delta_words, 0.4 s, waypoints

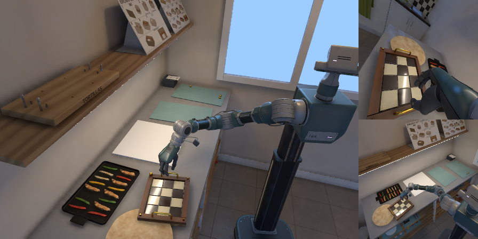R -17 887 929, 0 100 0, -66 0 -75, 32, tips 15 23 124, 24 70 125, 6 70 125, -10 40 66, -21 39 59. Base. Camera 1009, 2 53 84, 100 -3 0

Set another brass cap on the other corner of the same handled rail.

R right 12 up 1 near 6 tipaway 0 open 1t500500500i500500500m500500500r500500500l500500499 B500500500
